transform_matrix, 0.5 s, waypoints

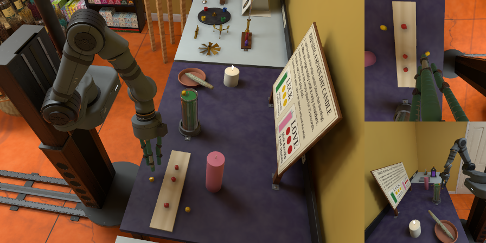R 376 -170 73, 8 -32 -95, -75 -64 15, 32. Base. Camera 615 -659 914, -15 64 -76, 98 18 -5
matrix: 0.657 -0.750 0.077 0.376 -0.697 -0.643 -0.317 -0.170 0.287 0.154 -0.945 0.073; gripper: 0.032
base: 0.000 0.000 0.000

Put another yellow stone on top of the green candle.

matrix: 0.648 -0.758 0.075 0.368 -0.699 -0.631 -0.337 -0.192 0.302 0.166 -0.939 0.027
